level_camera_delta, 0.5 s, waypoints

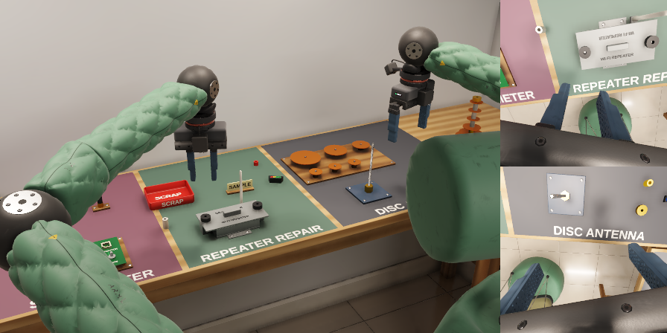R 377 572 1257, 0 100 0, 76 0 64, 110. L -115 605 1104, 0 100 0, 100 0 2, 36. Camera 1560, -1 47 88, 100 2 0

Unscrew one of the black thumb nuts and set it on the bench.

R500500500 L505514525501514501500
